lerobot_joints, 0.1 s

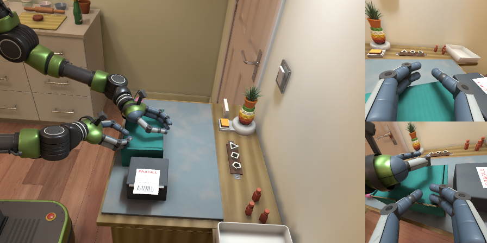R joints -12 -7 90 76 -49 28, 565 -20 967, 83 31 -47, 27 -95 -15, 12, tips 0 -16 145, 12 15 146, -12 13 146. L joints -7 13 62 91 -53 3, 692 22 977, 89 -34 -29, -33 -94 11, 21, tips 0 20 146, 12 -18 146, -12 -18 146. Torso joints 777. Base. Camera 664 -732 1624, 9 77 -63, 100 -4 8
{"right_j1.pos": -11.7, "right_j2.pos": -7.2, "right_j3.pos": 89.7, "right_j4.pos": 76.3, "right_j5.pos": -49.1, "right_j6.pos": 28.5, "right_grip.pos": 10, "right_thumb_x.pos": 0.0, "right_thumb_y.pos": -15.7, "right_thumb_z.pos": 145.5, "right_index_x.pos": 11.5, "right_index_y.pos": 14.9, "right_index_z.pos": 146.5, "right_middle_x.pos": -11.5, "right_middle_y.pos": 12.9, "right_middle_z.pos": 145.9, "left_j1.pos": -7.3, "left_j2.pos": 12.7, "left_j3.pos": 61.8, "left_j4.pos": 90.6, "left_j5.pos": -53.1, "left_j6.pos": 2.9, "left_grip.pos": 16, "left_thumb_x.pos": 0.0, "left_thumb_y.pos": 19.6, "left_thumb_z.pos": 145.9, "left_index_x.pos": 11.5, "left_index_y.pos": -18.1, "left_index_z.pos": 146.5, "left_middle_x.pos": -11.5, "left_middle_y.pos": -18.3, "left_middle_z.pos": 146.3, "t1.pos": 777.4, "forward.pos": 0.0, "left.pos": 0.0, "turn_left.pos": 0.0}

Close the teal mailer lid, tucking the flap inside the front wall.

{"right_j1.pos": -11.6, "right_j2.pos": -7.0, "right_j3.pos": 89.2, "right_j4.pos": 76.5, "right_j5.pos": -49.3, "right_j6.pos": 28.9, "right_grip.pos": 13, "right_thumb_x.pos": 0.0, "right_thumb_y.pos": -15.5, "right_thumb_z.pos": 145.1, "right_index_x.pos": 11.5, "right_index_y.pos": 14.8, "right_index_z.pos": 146.5, "right_middle_x.pos": -11.5, "right_middle_y.pos": 20.4, "right_middle_z.pos": 148.9, "left_j1.pos": -7.1, "left_j2.pos": 12.5, "left_j3.pos": 62.6, "left_j4.pos": 90.0, "left_j5.pos": -53.3, "left_j6.pos": 3.7, "left_grip.pos": 17, "left_thumb_x.pos": 0.0, "left_thumb_y.pos": 19.5, "left_thumb_z.pos": 145.9, "left_index_x.pos": 11.5, "left_index_y.pos": -18.2, "left_index_z.pos": 146.4, "left_middle_x.pos": -11.5, "left_middle_y.pos": -18.2, "left_middle_z.pos": 146.3, "t1.pos": 776.9, "forward.pos": -0.2, "left.pos": 0.2, "turn_left.pos": 0.0}
